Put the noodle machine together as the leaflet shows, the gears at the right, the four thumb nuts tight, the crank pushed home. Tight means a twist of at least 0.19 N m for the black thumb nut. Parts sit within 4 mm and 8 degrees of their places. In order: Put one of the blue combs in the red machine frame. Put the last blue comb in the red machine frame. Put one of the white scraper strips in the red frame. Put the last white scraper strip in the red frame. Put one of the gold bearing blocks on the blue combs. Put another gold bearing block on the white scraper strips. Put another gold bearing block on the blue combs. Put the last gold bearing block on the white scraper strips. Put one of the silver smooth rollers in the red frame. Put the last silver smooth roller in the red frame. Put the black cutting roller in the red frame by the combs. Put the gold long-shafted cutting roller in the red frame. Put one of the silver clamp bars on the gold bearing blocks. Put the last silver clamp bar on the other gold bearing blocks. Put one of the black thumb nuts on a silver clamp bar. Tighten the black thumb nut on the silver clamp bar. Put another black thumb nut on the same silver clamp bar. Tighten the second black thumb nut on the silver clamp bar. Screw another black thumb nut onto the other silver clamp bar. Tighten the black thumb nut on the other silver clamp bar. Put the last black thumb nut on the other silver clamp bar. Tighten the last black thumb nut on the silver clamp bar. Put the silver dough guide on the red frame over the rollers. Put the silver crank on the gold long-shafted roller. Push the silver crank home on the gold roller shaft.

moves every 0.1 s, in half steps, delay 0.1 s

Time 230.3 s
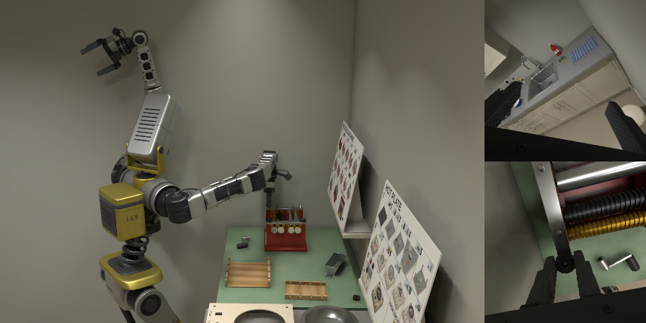C517 R525704757500600500496500400024e507650687 L350547738410542489527575561110e407596750

R502502499500500500500
R508500505
R518498510
R499498510
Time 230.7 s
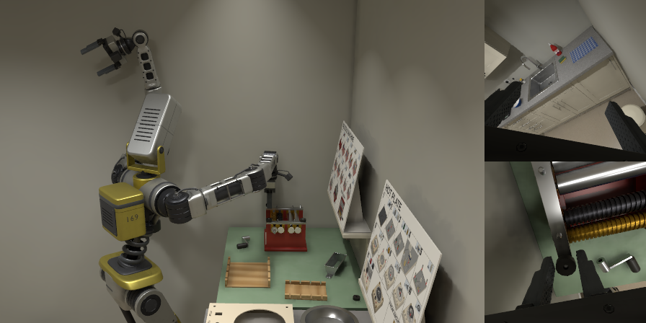C517 R526705757500600500496500400030e507650687 L350547738410542489527575561110e407596750

R470498509
R462498499
R477498486
R510498482
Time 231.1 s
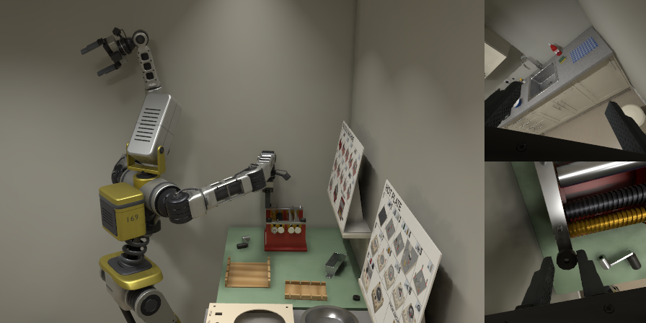C517 R523705757500600500496500400030e507649687 L350547738410542489527575561110e407596750

R543500490
R543500502
R520500514
R485500518
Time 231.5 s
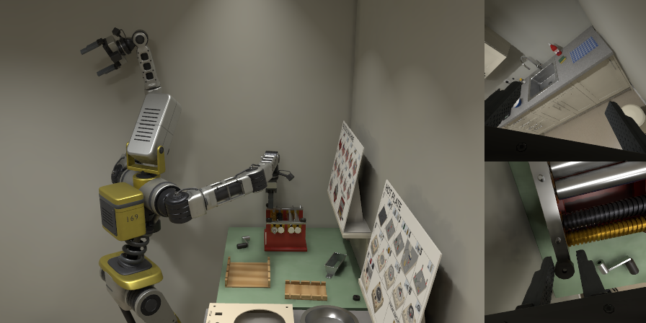C517 R528705756500600500496500400030e508650686 L350547738410542489527575561110e407596750

R460500510
R457500498e507484484
R477500486
R513500483
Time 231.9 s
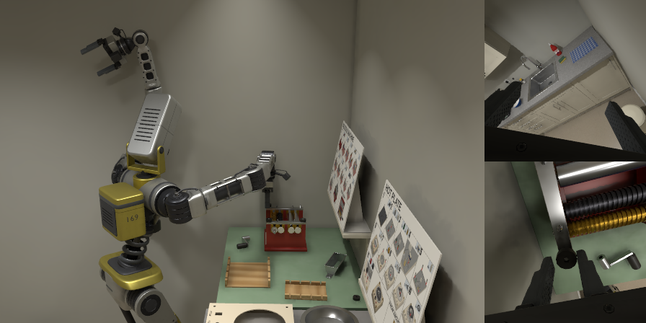C517 R522705757500600500496500400030e507649687 L350547738410542489527575561110e408596750

R543500490
R543500502
R521500515
R485500518
